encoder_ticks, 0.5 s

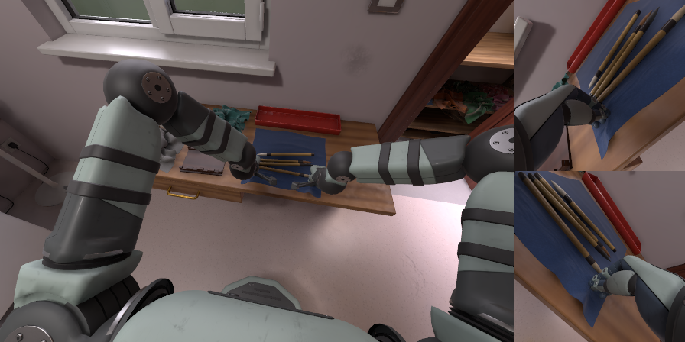R joints 111 20 46 110 46 29 -6, 509 -114 812, -1 0 -100, 100 0 -1, 0, tips 12 41 104, 18 42 106, 6 41 105, -10 38 103. L joints 119 4 32 109 35 24 7, 517 91 812, 1 0 -100, -100 -1 -1, 0, tips 12 -42 104, 18 -41 105, 4 -38 105, -11 -38 102. Torso joints 685. Base. Head 10 55. Camera 125 12 1407, 56 10 -82, 17 -98 0
3312,2276,2573,3305,2577,2380,1985,0,12,41,104,18,42,106,6,41,105,-10,38,103,3400,2093,2416,3284,2451,2326,2130,0,12,-42,104,18,-41,105,4,-38,105,-11,-38,102,685,0,0,2048,2162,2674

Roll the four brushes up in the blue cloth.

3301,2269,2567,3251,2552,2352,1947,0,17,69,89,16,26,97,4,33,100,-10,38,103,3390,2092,2410,3236,2433,2297,2100,0,16,-67,90,15,-24,96,4,-30,100,-11,-38,102,685,-18,0,2048,2162,2674
